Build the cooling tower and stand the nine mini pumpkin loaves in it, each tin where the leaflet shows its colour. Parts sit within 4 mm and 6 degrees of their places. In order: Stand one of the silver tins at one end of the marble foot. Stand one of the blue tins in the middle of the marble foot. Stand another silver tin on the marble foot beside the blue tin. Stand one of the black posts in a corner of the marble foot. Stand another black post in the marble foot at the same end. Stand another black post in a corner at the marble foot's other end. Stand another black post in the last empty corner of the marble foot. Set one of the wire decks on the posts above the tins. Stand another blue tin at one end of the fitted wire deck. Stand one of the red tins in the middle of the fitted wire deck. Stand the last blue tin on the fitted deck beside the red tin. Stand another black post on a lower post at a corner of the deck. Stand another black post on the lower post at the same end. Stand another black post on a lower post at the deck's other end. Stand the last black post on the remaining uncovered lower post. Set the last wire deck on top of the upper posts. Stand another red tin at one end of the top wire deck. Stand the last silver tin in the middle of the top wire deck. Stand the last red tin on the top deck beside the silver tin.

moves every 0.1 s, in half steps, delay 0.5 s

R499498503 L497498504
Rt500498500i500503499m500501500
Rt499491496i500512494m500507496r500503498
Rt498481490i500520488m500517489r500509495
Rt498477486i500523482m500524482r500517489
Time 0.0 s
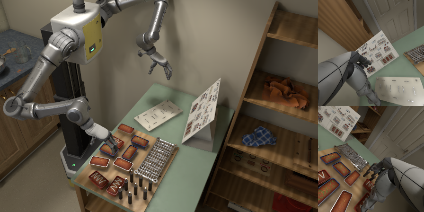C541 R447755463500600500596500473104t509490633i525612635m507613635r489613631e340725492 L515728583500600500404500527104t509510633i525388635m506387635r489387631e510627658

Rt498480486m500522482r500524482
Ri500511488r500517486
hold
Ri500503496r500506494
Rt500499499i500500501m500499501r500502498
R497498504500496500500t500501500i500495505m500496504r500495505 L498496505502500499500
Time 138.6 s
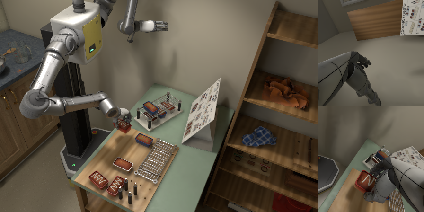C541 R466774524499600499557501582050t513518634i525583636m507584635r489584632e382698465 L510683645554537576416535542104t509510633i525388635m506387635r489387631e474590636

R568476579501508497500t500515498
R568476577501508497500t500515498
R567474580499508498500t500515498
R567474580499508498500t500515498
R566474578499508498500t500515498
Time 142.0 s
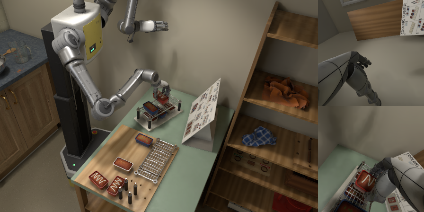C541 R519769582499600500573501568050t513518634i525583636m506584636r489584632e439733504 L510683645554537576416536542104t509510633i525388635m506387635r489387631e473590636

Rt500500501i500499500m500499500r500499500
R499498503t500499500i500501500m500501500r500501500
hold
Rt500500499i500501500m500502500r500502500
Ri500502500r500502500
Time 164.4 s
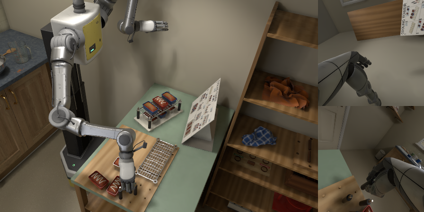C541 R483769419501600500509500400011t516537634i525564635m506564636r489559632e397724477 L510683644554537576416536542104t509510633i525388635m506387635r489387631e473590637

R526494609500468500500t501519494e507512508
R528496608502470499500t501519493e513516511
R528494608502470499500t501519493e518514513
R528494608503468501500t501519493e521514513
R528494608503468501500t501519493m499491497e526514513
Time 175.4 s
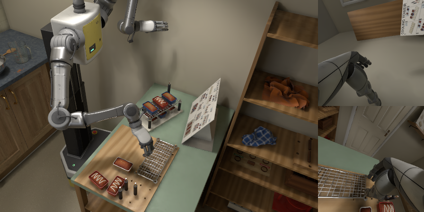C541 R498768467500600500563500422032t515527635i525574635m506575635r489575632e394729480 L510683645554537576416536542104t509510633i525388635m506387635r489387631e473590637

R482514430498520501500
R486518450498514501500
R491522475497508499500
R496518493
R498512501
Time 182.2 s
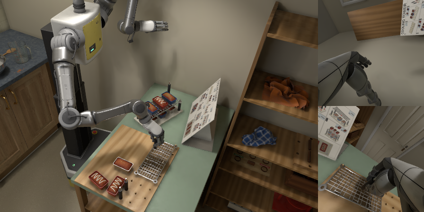C541 R513772491500600499588500453011t517539634i525565635m506566635r489560632e404731484 L510683645554537576416536542104t509510633i525388635m506387635r489387631e474590636

R538486602502466499500t501519493
R538486602502464499500t501519493
R538486602502464499500t501519493
R540486601502466499500t501519493
R539486604502466499500t501519493e569482538
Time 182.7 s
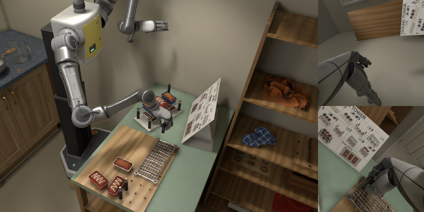C541 R525769519499600499599501484011t517539634i525565635m506566635r489560632e419731489 L510683644554537576416536542104t509510633i525388635m506387635r489387631e473590636

R538486602500464500500t500519493
R538484602499464498500t500519493
R538486602501466497500t500519493
R538486602502466499500t500519493
R536486599500466500500t500519493
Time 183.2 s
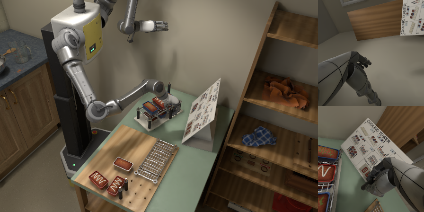C541 R536766546499600500599501517011t517539634i525565635m506566635r489560632e436730498 L510683645554537576416536542104t509510633i525388635m506387635r489387631e473590636

R533486589502470499500t500519493
R527490574502474499500t500519493
R520490553502482499500t500519493
R512492534502488499500t500519493
R504496520t500515495i498490497m500494498
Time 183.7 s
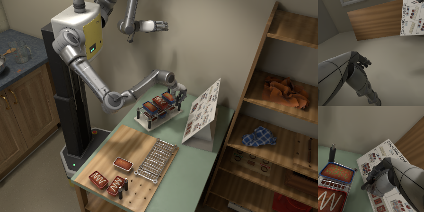C541 R547763574499600500587501549011t517539634i525565635m506566635r489560632e454724511 L510683645554537576416536542104t509510633i525388635m506387635r489387631e473590636

R501498511499496498500t499512496i498492497m500495498
Rt499512496
R498496501500500500500t499512496
Rt499513496
Rt499513496
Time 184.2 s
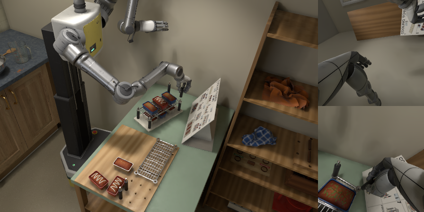C541 R554761591499600500575500566011t517539634i525565635m506566635r489560632e465718522 L510683645554537576416536542104t509510633i525388635m506387635r489387631e473590636

Rt499513496
Rt499513496
R496500500t499513496
Rt499513496
R497498499t499513496
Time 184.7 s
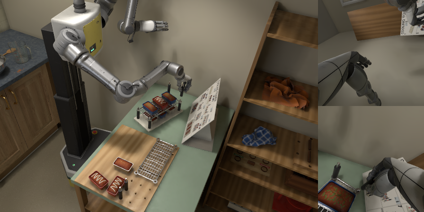C541 R555761593500600500574500567011t517538634i525565635m506566635r489560632e466717524 L510683645554537576416536542104t509510633i525388635m506387635r489387631e473590636

Rt499513496
Rt499513496
Rt499513496
R496506502t499513496
R496516502t499513496
R496526502t499513496
R496530502t499513496
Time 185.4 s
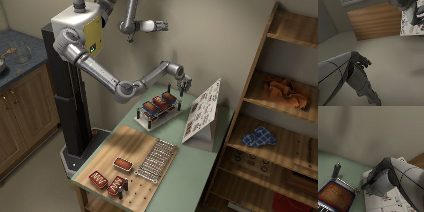C541 R555761592500600500574500567011t517538634i525565635m506566635r489560632e466717523 L510683645554537576416536542104t509510633i525388635m506387635r489387631e473590636

R496530502t499513496
R498526501t499513496
R497522499t499513496
R496520502t499513496
R496514502t499513496
Rt498513496
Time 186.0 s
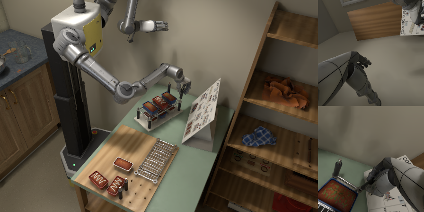C541 R554767593499600500574500567011t517538634i525565635m506566635r489560632e465720525 L510683645554537576416536542104t509510633i525388635m506387635r489387631e473590636

Rt498513496
Rt498513496
Rt498513496
Rt499507498i500496499m500498499
Rt500500499i500499500m500499500
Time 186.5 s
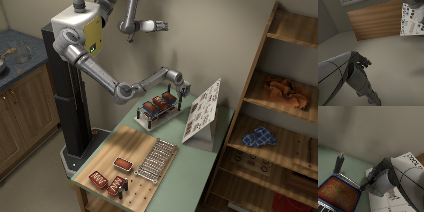C541 R554773593500600500574500567011t517538634i525565635m506566635r489560632e464722526 L510683645554537576416536542104t509510633i525388635m506387635r489387631e473590636

Rt500499500i500501500m500501500r500501500
hold
Rt500499500i500501500m500501500r500502500
Ri500501500m500502500r500502500
Rt499495500i500505500m500505500r500505500
Rt499492500i500508500m500507500r500509500
Ri500506500m500505500r500509500
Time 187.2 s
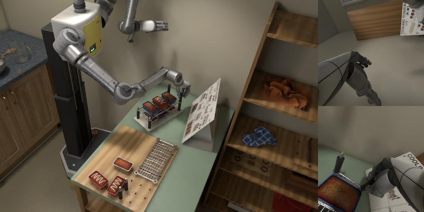C541 R554773593500600500574500567014t516536634i525566635m506566635r489560632e464722526 L510683645554537576416536542104t509510633i525388635m506387635r489387631e473590636

Rm500502500r500508500
Rt500499500
hold
R498492501
R498480501
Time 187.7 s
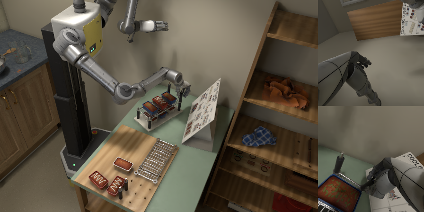C541 R554773593500600500574500567024t515531634i525571635m506572635r489566632e464722526 L510683645554537576416536542104t509510633i525388635m506387635r489387631e473590636

R498456501
R496430502
R495416498
R492414490e513458474
R486436474t500499500i500501500m500501500r500501500
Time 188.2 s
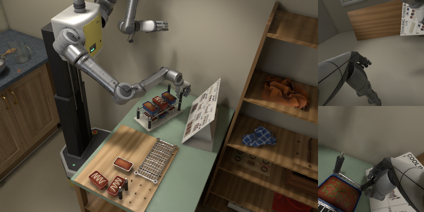C541 R554772593500600500574500567031t515528634i525574635m506574635r489574632e464722526 L510683645554537576416536542104t509510633i525388635m506387635r489387631e473590636

R474466448
R462494427500502500500
R454508411
R451514406501502502500
R450516404501502502500
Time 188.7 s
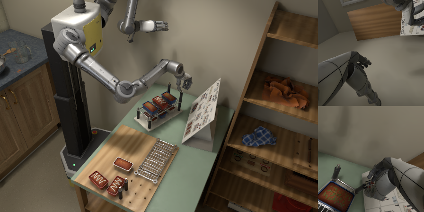C541 R554755592500600500574500567031t515528634i525574635m506574635r489574632e466715521 L510683645554537576416536542104t509510633i525388635m506387635r489387631e473590636

R450518404500502500500
R452518405500504500500
R451516406
R451516406499502503500
R452516405499502503500
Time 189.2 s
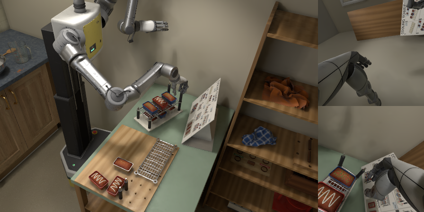C541 R543753569500600500575500566032t515527634i525575635m506575635r489575632e451716500 L510683645554537576416536542104t509510633i525388635m506387635r489387631e473590636

R453516407500502500500
R452516408500502500500
R451516406498504501500
R452516408
R452516408501502502500
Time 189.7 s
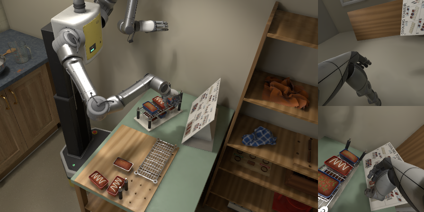C541 R530758543501600500577500564032t515527634i525575635m506575635r489575632e432715484 L510683645554537576416536542104t509510633i525388635m506387635r489387631e473590636

R452514408501502502500
R451516406498504501500
R451516406
R451516406500502500500
R453514407500502500500
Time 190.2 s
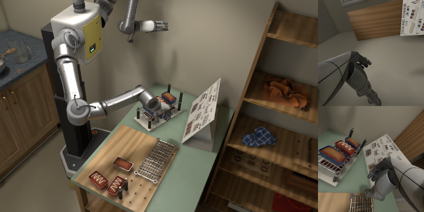C541 R518763519501600500578500562032t515527634i525575635m506575635r489575632e416711474 L510683644554537576416536542104t509510633i525388635m506387635r489387631e473590636

R453514407498504501500
R451514406
R451516406500502500500
R451516406500502500500
R451516406498504501500
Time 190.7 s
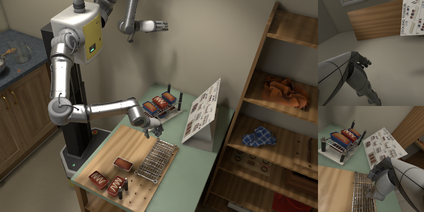C541 R505768493501600500580499561032t515527634i525575635m506575635r489575632e400704468 L510683645554537576416536542104t509510633i525388635m506387635r489387631e473590636

R451514406e492494498
R452514408499502503500e500498500
R454514413e504504503
R460512424500502500500
R469508439
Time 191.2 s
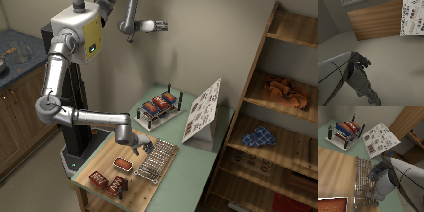C541 R491773464501600500581499558032t515527634i525575635m506575635r489575632e389699465 L510683645554537576416536542104t509510633i525388635m506387635r489387631e474590637

R477506462498502501500
R486502478
R491498489
hold
R496498502
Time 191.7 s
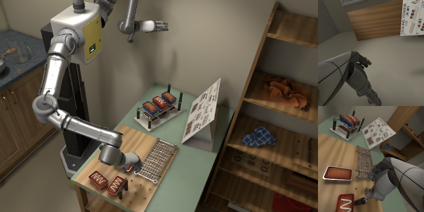C541 R480777442501600501582499557032t515527634i525575635m506575635r489575632e388699465 L510683644554537576416536542104t509510633i525388635m506387635r489387631e473590637

hold
hold
hold
hold
hold
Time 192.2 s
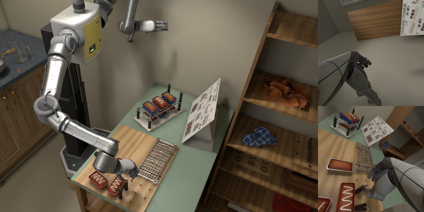C541 R477778435500600500583500556032t515527634i525575635m506575635r489575632e389700465 L510683645554537576416536542104t509510633i525388635m506387635r489387631e473590637

R498496505
hold
R500496504
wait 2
R497508504
R496520502
R496536502
R499550503
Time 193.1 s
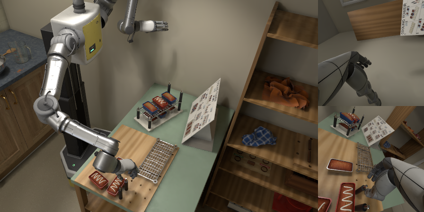C541 R477778436500600500583500556032t515527634i525575635m506575635r489575632e389700465 L510683645554537576416536542104t509510633i525388635m506387635r489387631e473590637

R499554503498502501500
R497550504
R497534504
R499520503
R499506503
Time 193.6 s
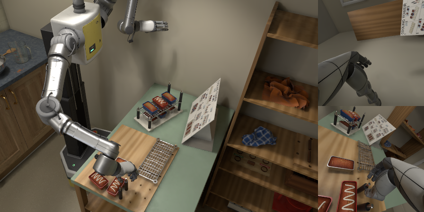C541 R476786436500600501583500556032t515527634i525575635m506575635r489575632e392705467 L510683645554537576416536542104t509510633i525388635m506387635r489387631e473590637

hold
R497496504t500502500i500498500m500498500r500497500
Rt501505500i500495500m500495500r500494500
Rm500495500r500494500
Rt501504500i500495500m500495500r500494500
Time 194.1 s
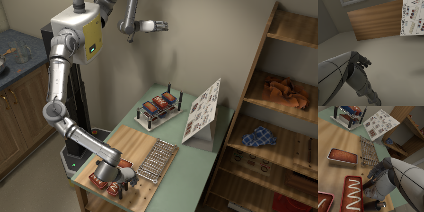C541 R476795436500600500583500556032t515527634i525575635m506575635r489575632e395710470 L510683645554537576416536542104t509510633i525388635m506387635r489387631e473590637

Rt501504500i500495500m500495500r500494500
Ri500495500m500495500r500494500
Rt501504500i500495500m500495500r500494500
Rt501504500i500495500m500495500r500494500
Rt500499500i500495500m500499500r500494499
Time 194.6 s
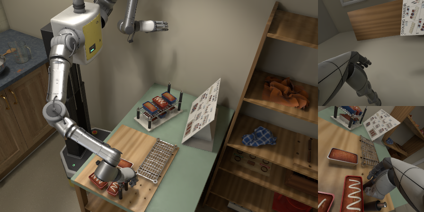C541 R476795436500600500583500556023t515531634i525570635m506570635r489569632e395710470 L510683645554537576416536542104t509510633i525388635m506387635r489387631e473590637

Rt500504499i499498499m500498499r500497499
Rt501513496i499495498m500496498
Rt502521493i498492496m500494497
Rt501516495i499493497m500495498
Rt501514495i499492497m500494497
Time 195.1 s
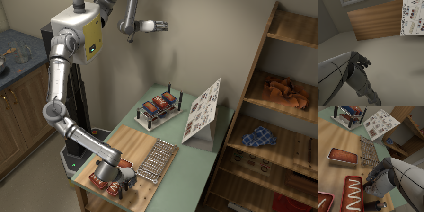C541 R476795436500600500583500556013t516534635i525563636m506564636r489560632e395710470 L510683645554537576416536542104t509510633i525388635m506387635r489387631e473590637

Rt501514496
Rt501514496
Rt501514496
Rt501514496
R499486503t501514496
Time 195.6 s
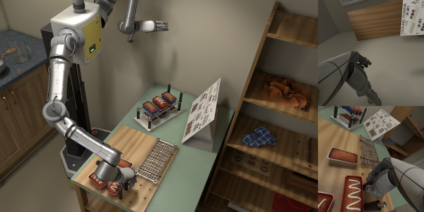C541 R476795436500600500583500556011t516537634i525563635m507564636r489558631e395710470 L510683644554537576416535542104t509510633i525388635m506387635r489387631e473590637

R499474503t501514496
R497464504t501514496e497478490
R497458504t501514496
R498444505500498500500t501514496
R498440513502496499500t501514496
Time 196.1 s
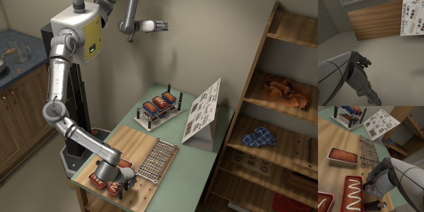C541 R477794436500600500583500556011t516537634i526563635m507564636r489558631e395710469 L510683644554537576416535542104t509510633i525388635m506387635r489387631e473590637

R499448532500490500500t501515495
R500464557500482500500t501516494i498491497m499493497
R502476583500476500500t501516494
R505482596502470499500t501518494i498489496m500492497e494490497
R505484605502468499500t502520493i498488496
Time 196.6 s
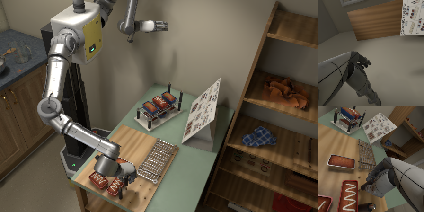C541 R477784436500600500583501556011t516537634i526563635m507564636r489558631e391704467 L510683645554537576416535542104t509510633i525388635m506387635r489387631e474590637

R505482605500468500500t501519493
R504484607501466502500t501519493m499491496
R505484609503466501500t501519493
R504484607502466499500t501519493
R504484607502468499500t501519493
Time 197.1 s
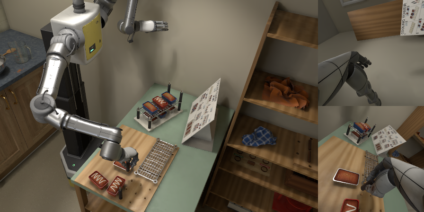C541 R478776455500600499569500572011t516537634i526563635m506564636r489558631e386698465 L510683645554537576416536542104t509510633i525388635m506387635r489387631e474590637

R505482605503468501500t501519493
R506482606503466501500t501519493e540514506
R504484607500466500500t501519493e543516508
R505484605500468500500t501519493e547520511
R504484607502468499500t501519493i497488495
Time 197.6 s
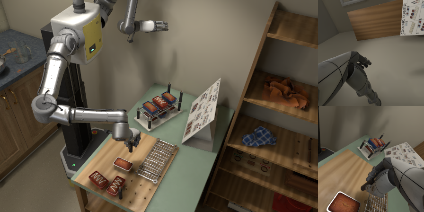C541 R479773483500600499544501590010t516537634i526563635m506564636r489558631e387698465 L510683645554537576416536542104t509510633i525388635m506387635r489387631e473590637

R504484607502468499500t501519493
R505484605501468502500t501519493
R504484607501466502500t501519493
R504482607500466500500t501519494
R506482606500468500500t501519494
